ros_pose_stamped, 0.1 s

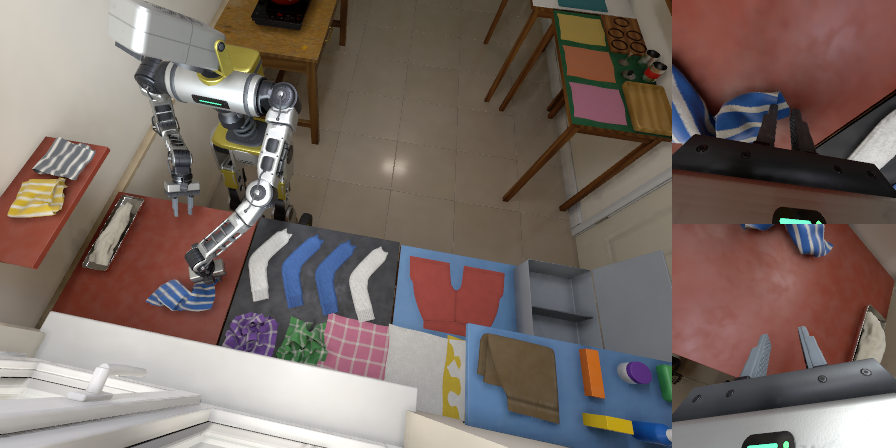R 352 -130 879, 64 0 -77, 59 -64 49, 39. L 549 55 794, 3 -4 -100, -52 85 -5, 18. Base. Camera 780 551 1980, -43 -9 -90, -24 97 2
right_pose: {position: {x: 0.3521, y: -0.1296, z: 0.8794}, orientation: {x: 0.852, y: 0.398, z: 0.309, w: 0.145}}
right_gripper: {position: 0.0395}
left_pose: {position: {x: 0.5487, y: 0.0550, z: 0.7942}, orientation: {x: -0.269, y: 0.963, z: -0.023, w: 0.008}}
left_gripper: {position: 0.0184}
base: {forward: 0.0000, left: 0.0000, turn_left: 0.000}

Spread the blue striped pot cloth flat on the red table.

right_pose: {position: {x: 0.3521, y: -0.1296, z: 0.8793}, orientation: {x: 0.852, y: 0.398, z: 0.309, w: 0.145}}
left_pose: {position: {x: 0.5484, y: 0.0559, z: 0.7923}, orientation: {x: -0.270, y: 0.963, z: -0.023, w: 0.008}}
left_gripper: {position: 0.0145}
